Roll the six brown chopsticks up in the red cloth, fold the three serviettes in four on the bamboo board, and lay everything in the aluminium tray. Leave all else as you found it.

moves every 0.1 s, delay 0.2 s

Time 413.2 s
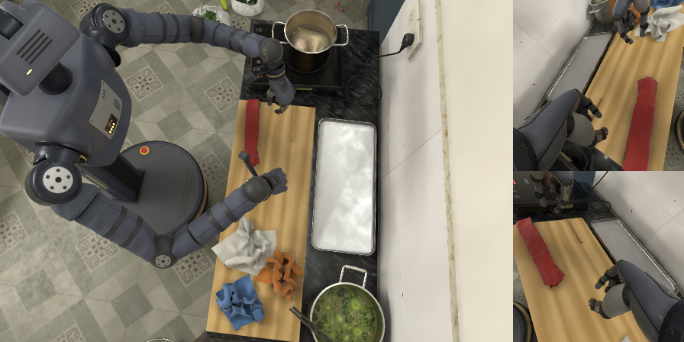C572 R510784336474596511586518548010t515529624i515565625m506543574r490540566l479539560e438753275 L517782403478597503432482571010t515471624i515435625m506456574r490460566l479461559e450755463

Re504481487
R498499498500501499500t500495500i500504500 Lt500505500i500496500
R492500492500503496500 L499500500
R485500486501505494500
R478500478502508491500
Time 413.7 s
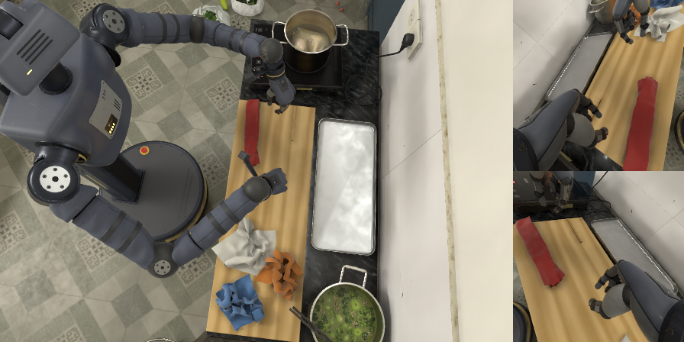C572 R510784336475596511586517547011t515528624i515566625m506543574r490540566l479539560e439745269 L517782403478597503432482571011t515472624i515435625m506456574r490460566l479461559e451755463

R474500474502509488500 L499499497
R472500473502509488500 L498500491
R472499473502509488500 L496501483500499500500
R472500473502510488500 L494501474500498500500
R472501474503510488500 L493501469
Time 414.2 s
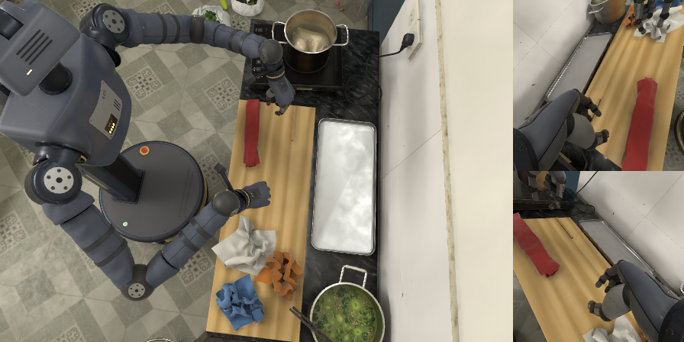C572 R499784325495599516594500535017t515524624i516569626m506543574r490540566l479539560e421749254 L516782401478597503432482571017t515475624i515431625m506456574r490460566l479461559e451755462

R472502474503509488500 L492501467500499500500
R473503475501509489500 L492501468500498499500
R475506479500510489500 L493502468500498499500
R478509483500510488500 L493502468500498500500
R480512486499509488500 L493501468
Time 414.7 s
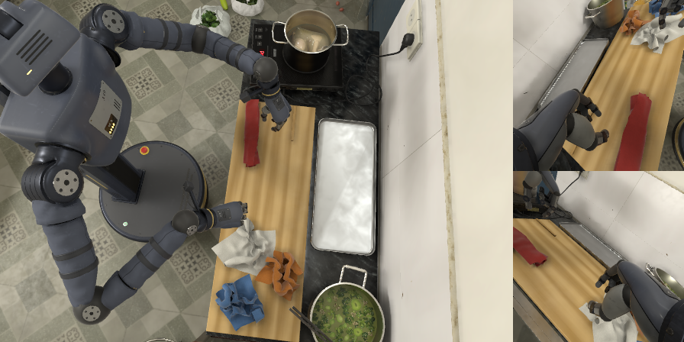C572 R486784312518597519596479519017t515524624i516569626m506543574r490540566l479539560e394746241 L513782387478597502430482569017t515476624i515431625m506456574r490460566l479461559e453758454

R480514487498509488500e465507504 L492501467500499500500
R480515487498510488500e464510507 L492502467499498500500
R481514488498510487500e463514512 L493502468
R481514488498510487500 L493501468500498500500
R481515488498510488500 L492502468
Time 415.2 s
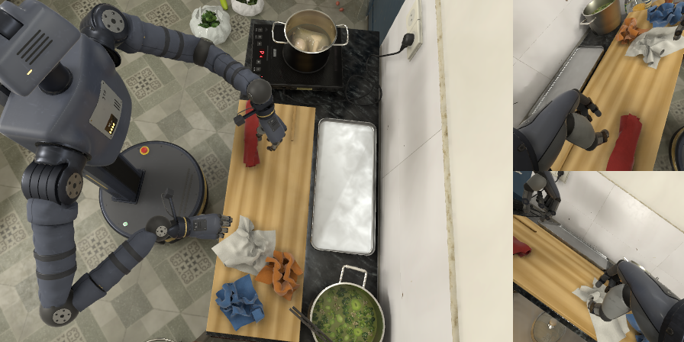C572 R474791302544589511590456501017t515524624i516569626m506543574r490540566l479539560e373748240 L509784368477597501428482567017t515476624i515431625m506456574r490460566l479461559e456760442

R481515487497510488500 L490504469500499499500
R482515487497510487500 L489506470
R481514488498510487500 L488507471
R482515488498510488500 L487508471
R485518489497510488500e480514528 L487509471
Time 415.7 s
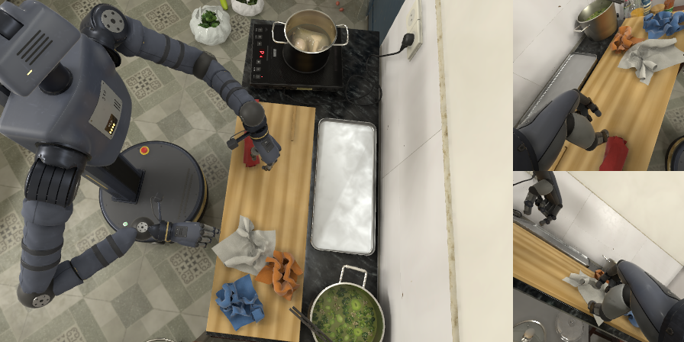C572 R466797296562578500578438489017t515524624i516569626m506543574r490540566l479539560e352757253 L505785352478598501426483565017t515476624i515431625m506456574r490460566l479461559e457762430

R489520491496510488500 L487510470
R493522494495510489500 L488509470
R496522495495510490500 L487509471
R498518497496508492500 L487509471
R499511499498505494500 L487509471
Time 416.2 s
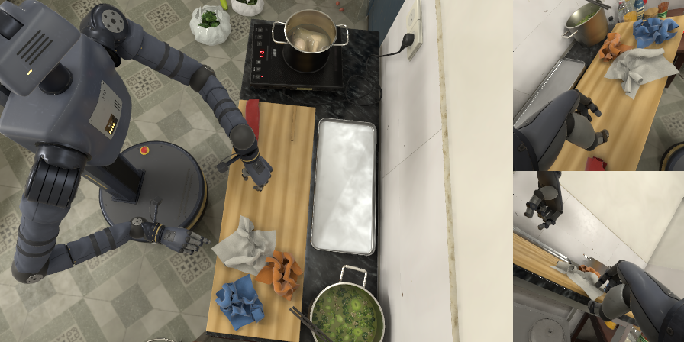C572 R458807289577561481557421479017t515524624i516569626m506543574r490540566l479539560e342766267 L497790334478598501426483565017t515476624i515431625m506456574r490460566l479461559e456764418

R499505499 L487508471e501495482
L488508473e507489487
L490506479e509488492
L493504486e507491495
hold
